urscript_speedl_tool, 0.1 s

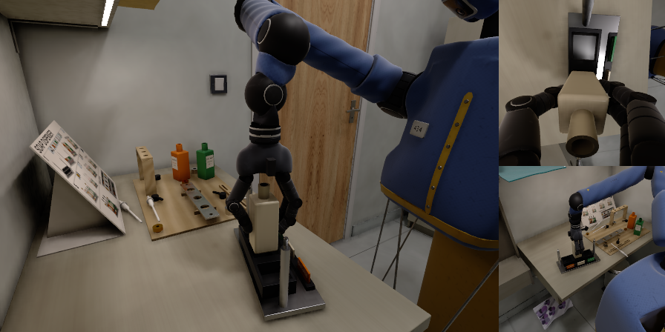R 29 292 499, 0 100 -1, 97 0 23, 46, tips 0 -34 176, 15 34 178, -15 35 178. Base. Camera 401, 0 31 95, 100 0 0

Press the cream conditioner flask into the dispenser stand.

speedl(in_tool([0.002, 0.006, 0.011, 0.03, 0.02, 0.04]), a=5)
rq_move(203)
set_thumb([0.000, 0.000, 0.000])
set_index([0.000, 0.000, 0.000])
set_middle([0.000, 0.000, 0.000])
set_base([0.000, 0.000, 0.00])
